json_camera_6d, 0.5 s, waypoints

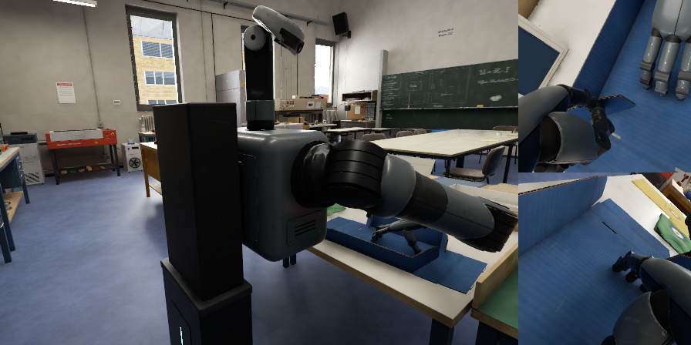R 487 274 984, 1 97 23, -65 -16 74, 96, tips 17 -37 106, 32 130 106, 6 132 107, -20 130 104. L 382 151 1125, -35 92 14, -92 -32 -23, 0, tips 35 -77 94, 29 -109 120, 6 -40 65, -13 -37 59. Base. Camera 1292, -2 -98 -22
{"right": {"position": [0.487, 0.274, 0.984], "rotation": [-0.756, 0.158, -0.636, -0.655, -0.164, 0.738], "gripper": 0.096, "thumb": [0.017, -0.037, 0.106], "index": [0.032, 0.130, 0.106], "middle": [0.006, 0.132, 0.107], "ring": [-0.020, 0.130, 0.104]}, "left": {"position": [0.382, 0.151, 1.125], "rotation": [0.170, 0.214, -0.962, -0.920, -0.315, -0.233], "gripper": 0.000, "thumb": [0.035, -0.077, 0.094], "index": [0.029, -0.109, 0.120], "middle": [0.006, -0.040, 0.065], "ring": [-0.013, -0.037, 0.059]}, "base": [0.000, 0.000, 0.000]}

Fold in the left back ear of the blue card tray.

{"right": {"position": [0.487, 0.284, 0.985], "rotation": [-0.756, 0.146, -0.638, -0.655, -0.158, 0.739], "gripper": 0.096, "thumb": [0.017, -0.036, 0.106], "index": [0.032, 0.129, 0.106], "middle": [0.006, 0.125, 0.111], "ring": [-0.021, 0.131, 0.104]}, "left": {"position": [0.409, 0.159, 1.119], "rotation": [0.168, 0.213, -0.963, -0.920, -0.316, -0.231], "gripper": 0.000, "thumb": [0.035, -0.077, 0.094], "index": [0.030, -0.110, 0.120], "middle": [0.006, -0.040, 0.065], "ring": [-0.013, -0.037, 0.059]}, "base": [0.000, 0.000, 0.000]}
